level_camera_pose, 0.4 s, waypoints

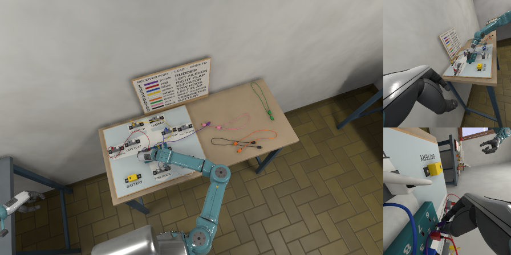R -294 1296 464, -26 76 60, -95 -11 -28, 0, tips 8 37 124, 17 53 126, 7 45 63. L -704 1115 163, 30 95 6, -36 17 -92, 15, tips 15 -26 124, 15 -68 125, 7 -44 75. Base. Camera 1356, -2 90 43, 100 2 0
R427824366474576560405489472000t500500500i500500500m500500500 L324779291530595506464517408015t500500500i500500500m500500500 B500500500

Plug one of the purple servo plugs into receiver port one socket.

R427825366479575563402483487000t509526491i504474488 L324779291531595506464517408015i499500500
